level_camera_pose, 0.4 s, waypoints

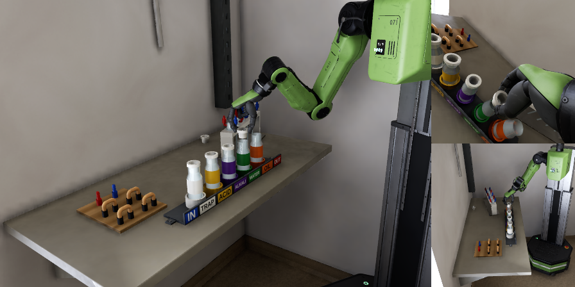R 75 382 1233, -1 100 0, -92 -1 38, 32, tips 15 24 124, 24 70 125, 6 71 125, -10 43 55. Base. Camera 1344, -1 33 94, 100 4 0
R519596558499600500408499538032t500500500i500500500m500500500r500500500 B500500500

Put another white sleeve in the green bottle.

R519597559500600499409501540017t502526492i498487497m500487496
